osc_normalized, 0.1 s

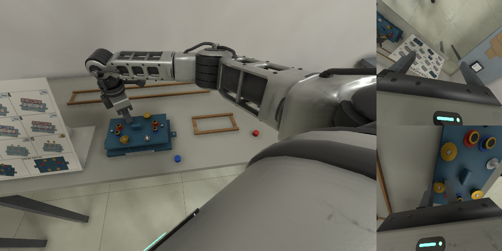R 537 -84 899, 0 0 -100, -100 4 0, 27. L 411 368 1353, 0 0 -100, 0 100 0, 110. Base. Head -36 52. Camera 101 -44 1330, 50 -36 -79, -59 -81 0

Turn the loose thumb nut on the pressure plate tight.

[0.000, 0.000, 0.000, 0.000, 0.000, -0.179, 1.00, 0.000, 0.000, 0.000, 0.000, 0.000, 0.000, -1.00, 0.000, 0.000, 0.000, 0.000, 0.000]
